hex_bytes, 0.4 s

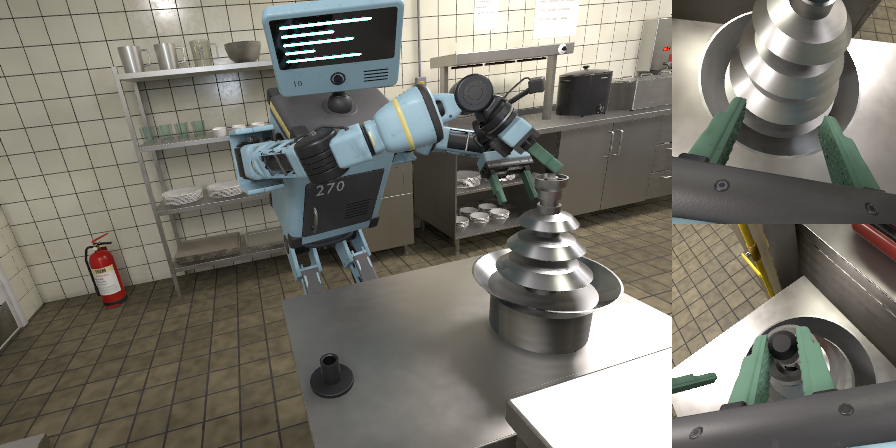R 400 189 715, 72 67 -15, -20 0 -98, 23. L 397 293 837, 6 71 -70, -100 0 -9, 65. Base. Camera 568, -4 35 93, 99 10 0

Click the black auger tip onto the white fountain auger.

8457F67AA800800800FFC80080080080080080069D800800800
